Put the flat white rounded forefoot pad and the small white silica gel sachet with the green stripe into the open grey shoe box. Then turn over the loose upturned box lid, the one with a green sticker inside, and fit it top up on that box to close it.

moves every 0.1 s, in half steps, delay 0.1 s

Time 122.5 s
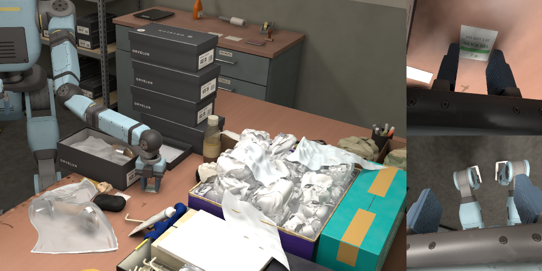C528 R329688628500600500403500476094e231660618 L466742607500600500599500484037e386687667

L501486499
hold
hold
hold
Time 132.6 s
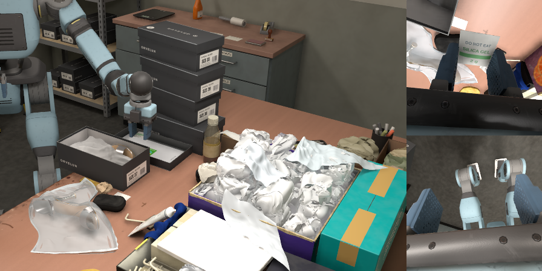C528 R329671628500600500403500476094e231644618 L457694610498600493596500471039e425684701

R500460500e500460500 L500460500e500460500
R500462500e500460500 L500460500e500460500
R500460500e500460500 L500460500e499460499
R500460500e500460500 L500460500e500460500
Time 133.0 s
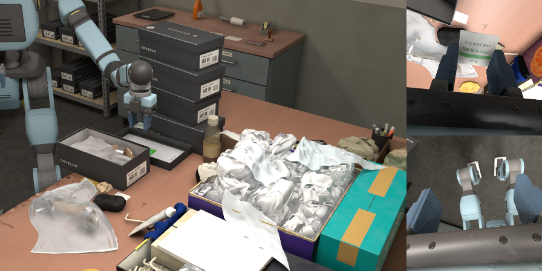C528 R329663628500600500403500476094e231635618 L457685610498600493596500471039e425675701

R500462500e500462500 L500462500e500460500
R500462500e500460500 L500462500e500460500
R500464500e500462500 L500464500e499462501
R500474500e499468501 L500474500e497466503
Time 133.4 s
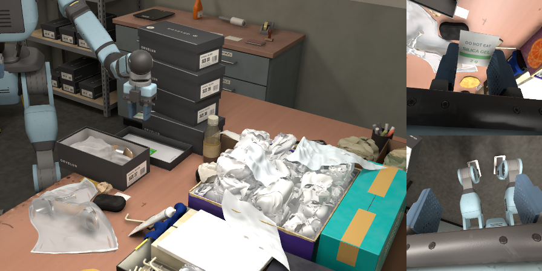C528 R329654628500600500403500476094e231626618 L457676610498600493596500471039e424666701

R500488500 L500488500e497480503
Le499494501
R500500500
hold
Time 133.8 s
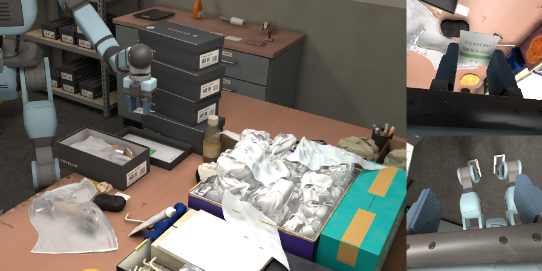C528 R329651628500600500403500476094e231622618 L457673611498600493596500471039e424661701

L500498500
hold
L497510500
L494526503496500501500
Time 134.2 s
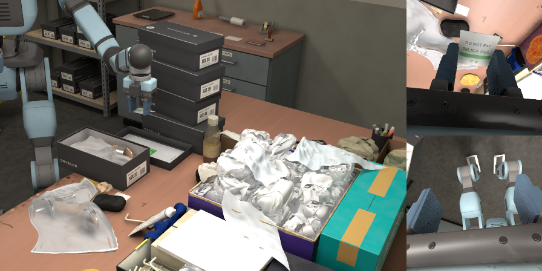C528 R329650628500600500403500476094e231622618 L457673610498600493596500471039e424661701

L486548508491502503500
L476570512490502504500
L460578519487502504500
L466552516490502504500
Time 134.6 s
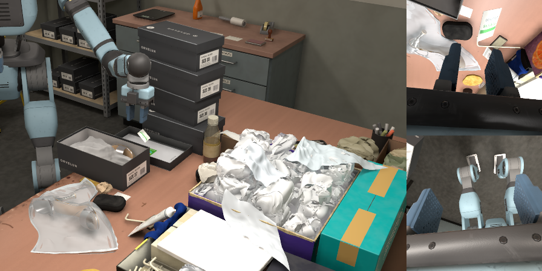C528 R329650628500600500403500476094e231622618 L454683612496599488595500470034e421668706

L486520508
hold
L500500500
hold
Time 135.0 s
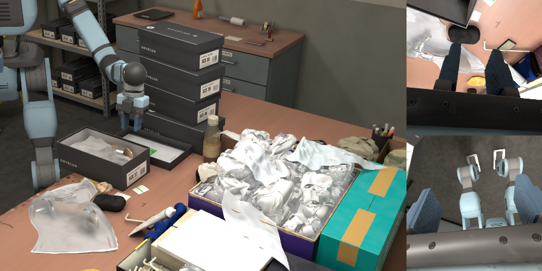C528 R329650628500600500403500476094e231622618 L449690614494599484595500469034e418673711

L501504499500502500536
L506510495501506499500
L512520486504514496500
L518532478507524496500
L522538474509528495500
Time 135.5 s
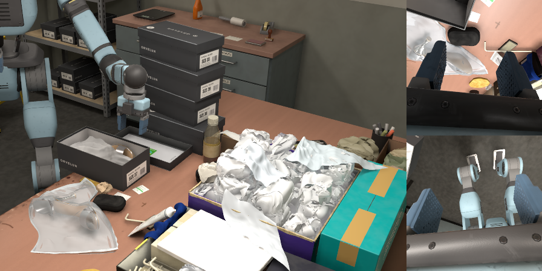C528 R329650628500600500403500476094e231622618 L451692613495599486593500464070e419672710

L523542472509530495500
L523544472509532495500
L525544471509530492500
L523556472507528493500
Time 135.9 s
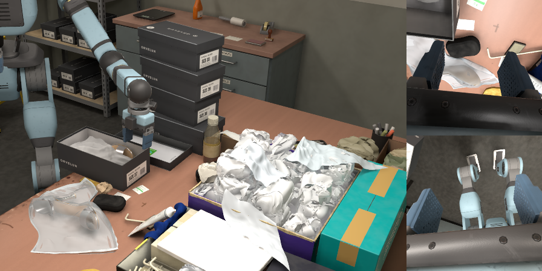C528 R329650628500600500403500476094e231622618 L456702607496600494582500443070e420665702

L518574475507524496500
L512586483504516496500
L504588493500508497500
L501576499
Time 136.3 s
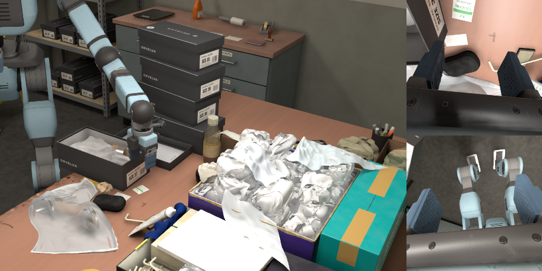C528 R329650628500600500403500476094e231622618 L460717601499600500571500430070e418658691

L499552499
L499528499
L497512500
hold
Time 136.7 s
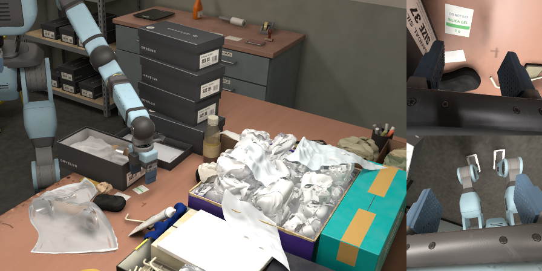C528 R329650628500600500403500476094e231622618 L460729601500600500570500429070e415656686

hold
hold
R500506500 L500506500e503500497
R500518500e500518500 L500518500e503512497
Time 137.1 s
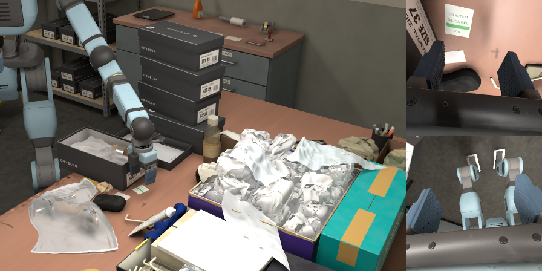C528 R329650628500600500403500476094e231622618 L460730601500600499570500429070e415656687

R500534500e500532500 L500534500e499526496
R501544499e500540500 L499544499e497532491
R500544497e500540500 L500544497e497530491
R500534500e500536500 L501534501e501536499
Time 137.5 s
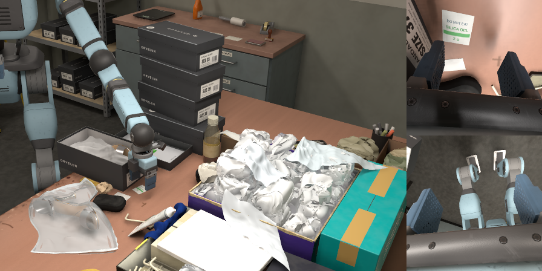C528 R329657628500600500403500476094e231628618 L460736601500600499570500429070e414660686

R499518501e501526499 L501518501e505540509
Le504524507
hold
hold
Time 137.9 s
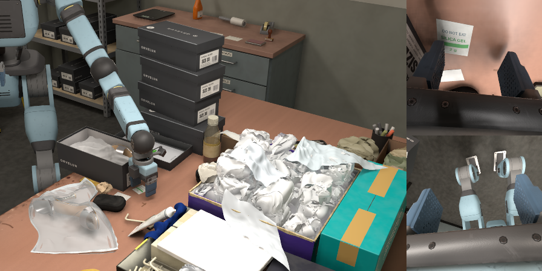C528 R329662628500600500403500476094e231634618 L460741601500600499570500429070e415667687

hold
L503504509501502499500
L505508520
L506514530
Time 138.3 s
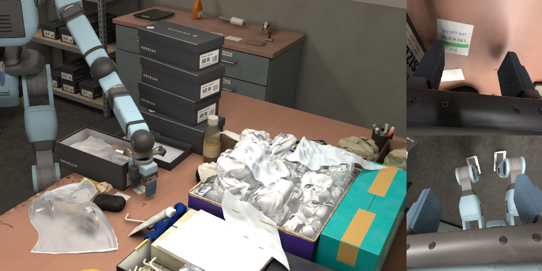C528 R329662628500600500403500476094e231634618 L460741602500600500570500429070e415668687

L508518531501500501500
L506516521
L501512507
L499514501
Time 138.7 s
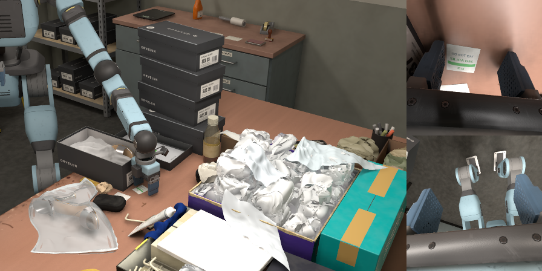C528 R329662628500600500403500476094e231634618 L462745608500600501570500428070e416672693

L500514500
L500510500
hold
R503502497
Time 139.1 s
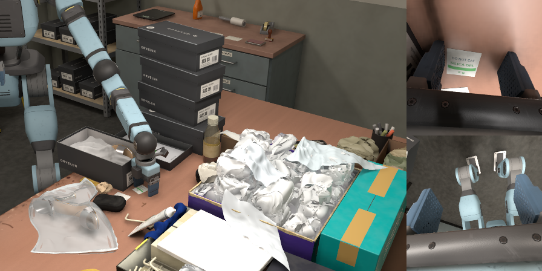C528 R329662628500600500403500476094e231634618 L461746608500600500570500428070e416672692

L500510500501502501477
hold
hold
hold
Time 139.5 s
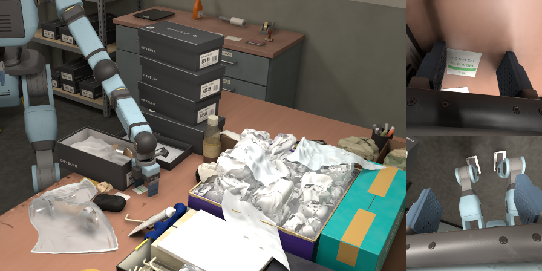C528 R329662628500600500403500476094e231634618 L462746608500600500569500428056e416672692

hold
hold
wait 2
L497510503501500501488
hold
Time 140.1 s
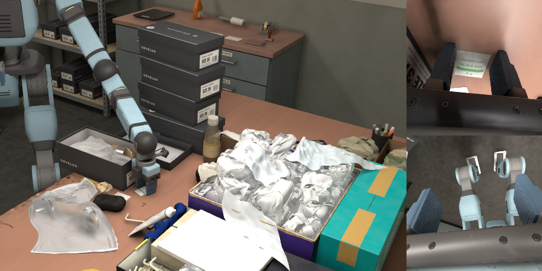C528 R329662628500600500403500476094e231634618 L462746607500600500569500428047e416672692

hold
hold
hold
hold
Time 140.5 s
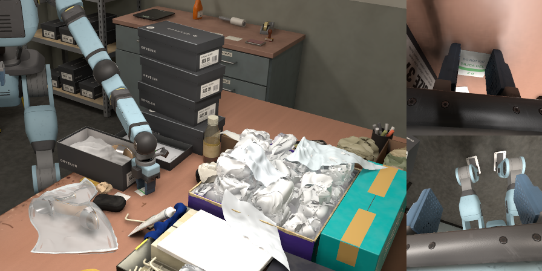C528 R329662628500600500403500476094e231634618 L462746607500600500569500428035e416672692

L498500504503500500512
L500492503
L501492499500502500500
L502494496
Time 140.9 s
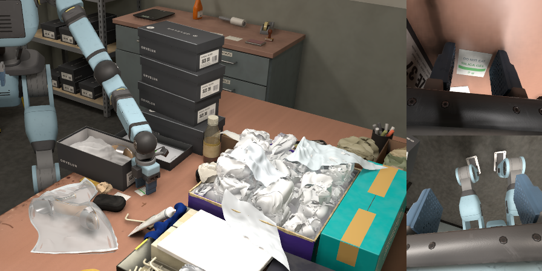C528 R329662628500600500403500476094e231634618 L462745608500600501569501428047e416672693

L500500497
hold
L500506500
L500508500
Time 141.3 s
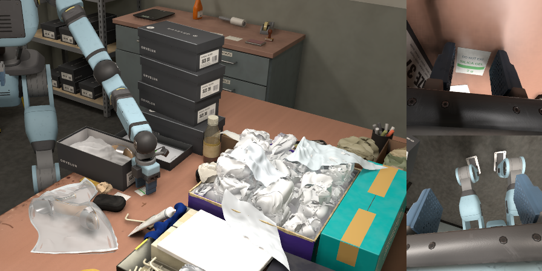C528 R329662628500600500403500476094e231634618 L462745607500600501569500427047e416672692

L500510500
L500510500
L500512500
hold
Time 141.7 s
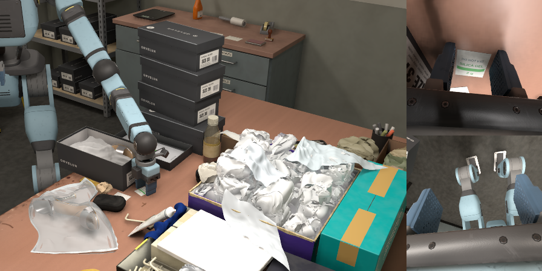C528 R329662628500600500403500476094e231634618 L462746607500600500569500427046e416671691

L500512500501500501488
hold
hold
hold
hold
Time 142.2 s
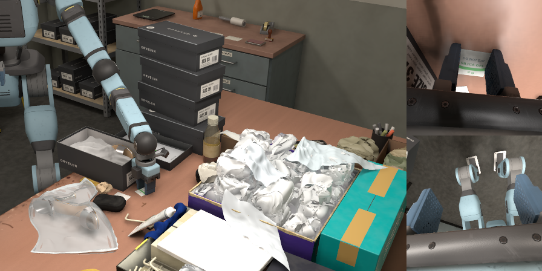C528 R329662628500600500403500476094e231634618 L462746607500600500569500427034e416671691

hold
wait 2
L500502503501500499513
L500492503
L500492500
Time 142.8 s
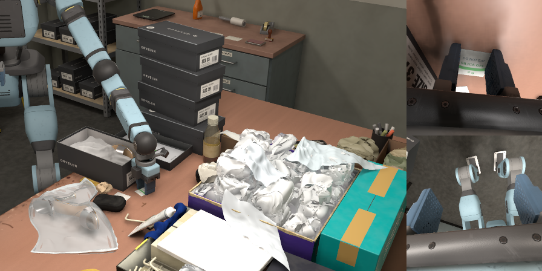C528 R329662628500600500403500476094e231634618 L461746607500600501569500427036e416671691

L497494497
L497498497500502500500
L501502499
L501506499
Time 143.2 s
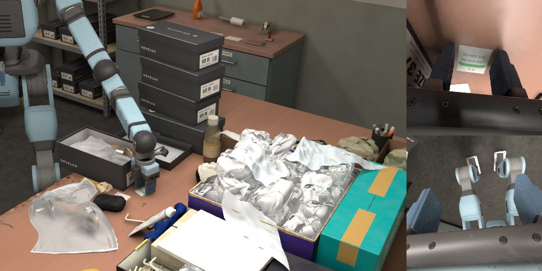C528 R329662628500600500403500476094e231634618 L461745607500600501568500427047e416672692

L500508500
L499510501
L499512501
hold
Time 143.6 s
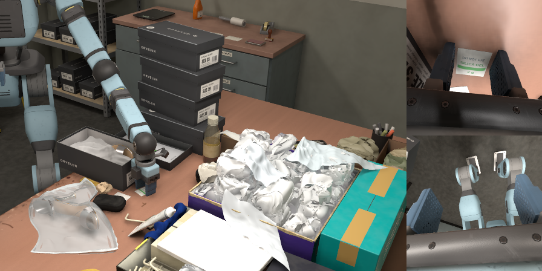C528 R329662628500600500403500476094e231634618 L461746607501600500568500427047e416671691

hold
L500512500501500501490
hold
hold
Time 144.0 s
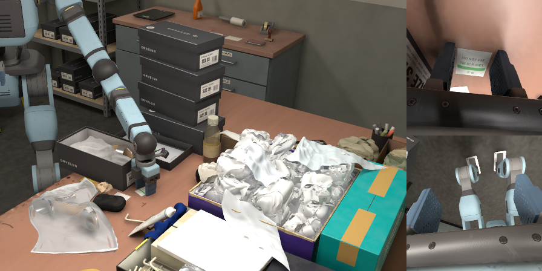C528 R329662628500600500403500476094e231634618 L461746607500600500568500427047e416671690

L499512501
hold
hold
L498512504501500501494
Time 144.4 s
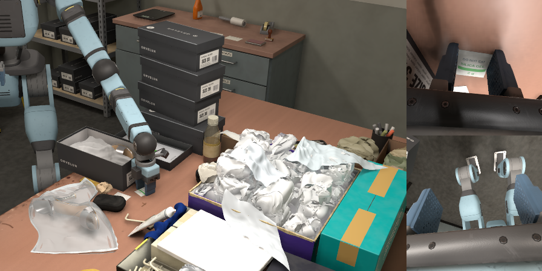C528 R329662628500600500403500476094e231634618 L461746606500600500568500427039e415670690

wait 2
L500510503
L500506503
L500502503
L500496503
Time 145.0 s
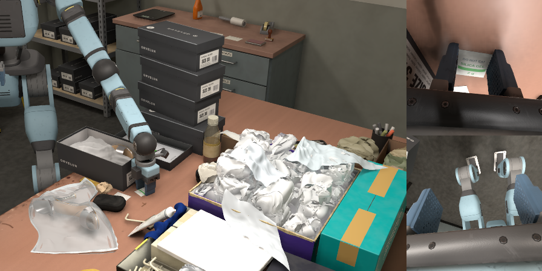C528 R329662628500600500403500476094e231634618 L461746607500600500568500427039e416671691

L499488501
L500480500
L501474499
L504470496
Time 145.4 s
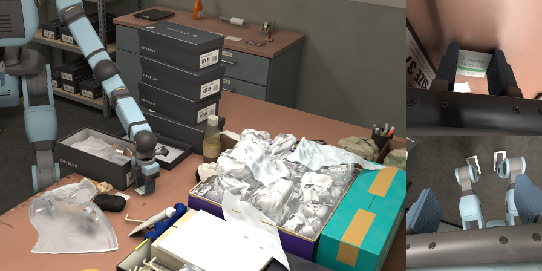C528 R329662628500600500403500476094e231634618 L461743607500600500568500427039e416672692

L503478497
L500486500
hold
hold
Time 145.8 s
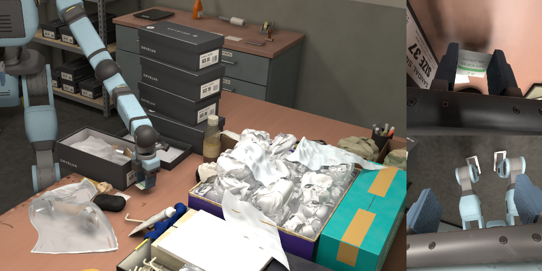C528 R329662628500600500403500476094e231634618 L462738606500600501568501427039e417672693

hold
hold
L500478500
L500452500
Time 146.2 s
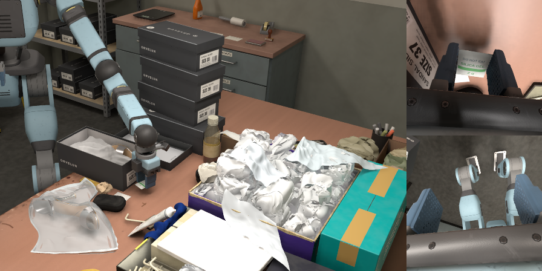C528 R329662628500600500403500476094e231634618 L462738606500600501568501427039e417672694

L500424500e523500522
L497406503500498500500
L478406512496494504500
L455424526490488510500
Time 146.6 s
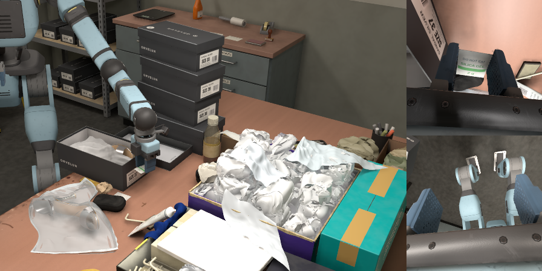C528 R329662628500600500403500476094e231634618 L461720607500600499569500428039e422673698

L432458542485484514500
L416488551483480516500
L409504555481476518500
L414516554481476518500
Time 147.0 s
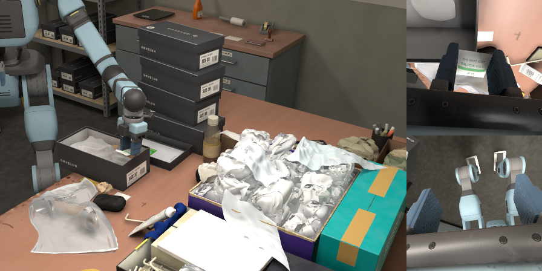C528 R329662628500600500403500476094e231634618 L445712616491599486578499438039e420684713

L435548539485484514500e457552568
L461582523491490508500
L481598509
L494594503
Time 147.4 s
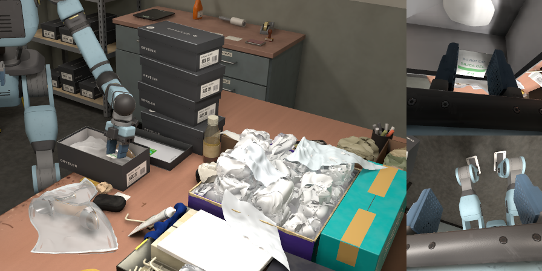C528 R329662628500600500403500476094e231634618 L433725624485596476585500447039e410696728

L500566500
L500538500
L499516501
L499504501
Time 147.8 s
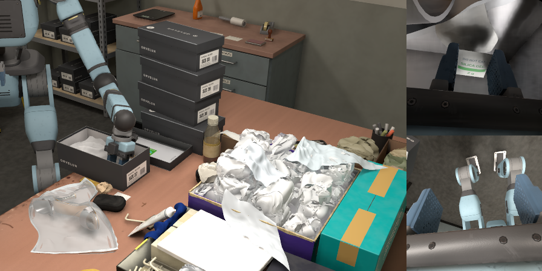C528 R329662628500600500403500476094e231634618 L433737624485596476585500447039e407699729

hold
hold
L500500500500500500510
L500500500500500500509
hold
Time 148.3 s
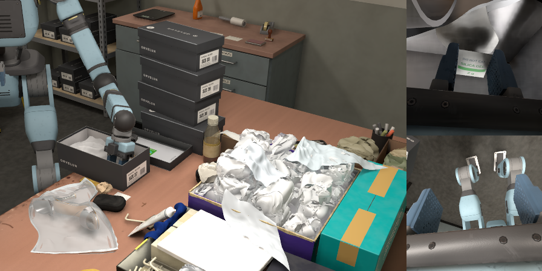C528 R329662628500600500403500476094e231634618 L433737624485596476585500447047e407699729

hold
L500496500
L500472500
L500444500
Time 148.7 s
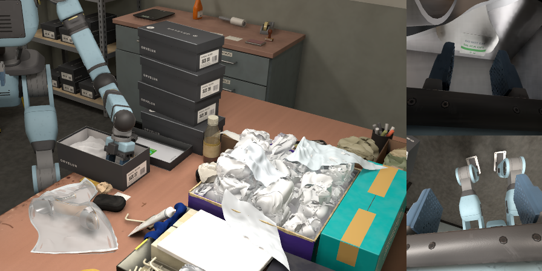C528 R329662628500600500403500476094e231634618 L433736624485596476585500447048e407699729

L501416501e521490499
L500404506499500499508e524488502
L495414530495500489500
L490434559491500479500
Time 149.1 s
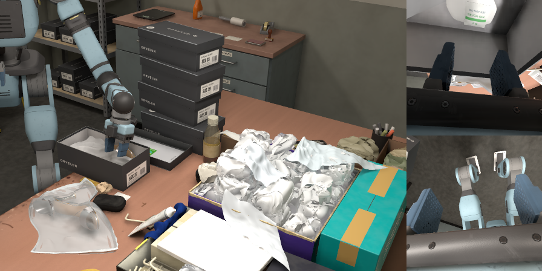C528 R329662628500600500403500476094e231634618 L433718625487596475585498447048e410697729

L486456579487502471500
L485472586485502467500
L485480586485502467500
L486484584487502466500e499498613
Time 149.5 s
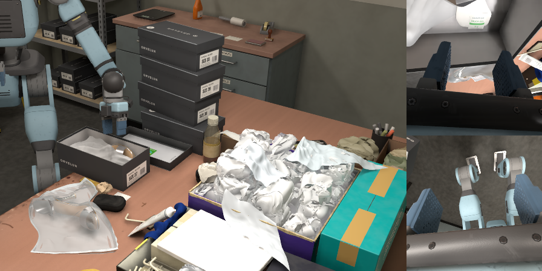C528 R329662628500600500403500476094e231634618 L430709642508593465581474448056e411699748

L486488579488502464500e498492609
L487494573490502466500e491490602
L488498563490502466500e487488592
L488504558491502464500e485486583
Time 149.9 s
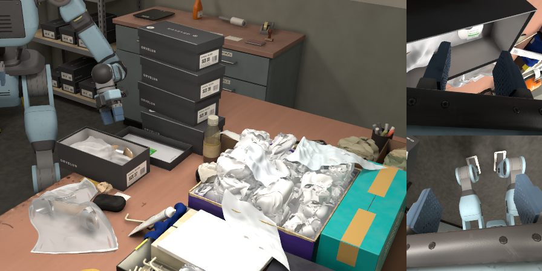C528 R329662628500600500403500476094e231634618 L427706659531584456570449450056e410698772

L490510551494502464500e481486576
L492514546495502463500e480486569
L493518542495502463500
L492520541497504465500
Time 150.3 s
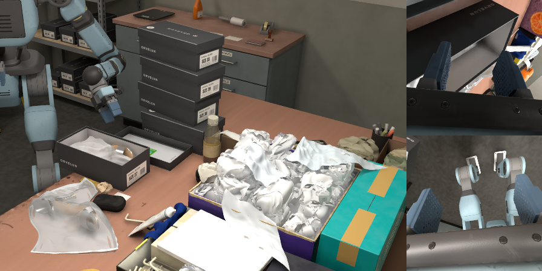C528 R329662628500600500403500476094e231634618 L425708670552570451552429452056e406695789

L492520538497504465500
L492520538498502463500e469488549
L490520539498502463500e470488544
L488522539498502463500e469490543
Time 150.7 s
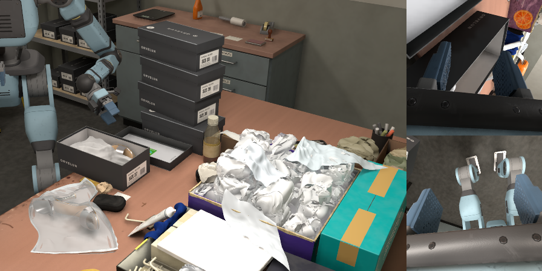C528 R329662628500600500403500476094e231634618 L423713679568553449529417453056e400693801

L486522538501502463500
L485522536504502463500
L481524535507502463500
L478526535510502463500e478492521
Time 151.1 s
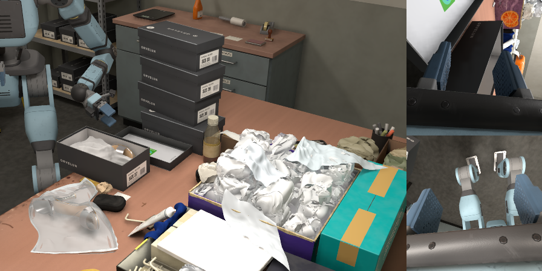C528 R329662628500600500403500476094e231634618 L420718687579533448504413451056e393691810

L475528535511502465500e485494517
L475528535514500465500e484496512
L475528532515498466500
L472528529517500468500
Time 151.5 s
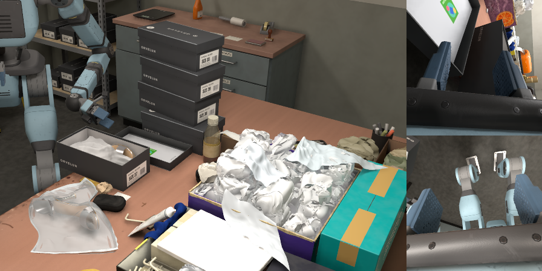C528 R329662628500600500403500476094e231634618 L414723695585515449481420443056e388690814

L475526526514500474500
L482518519511500479500
L491510511506500489500
hold
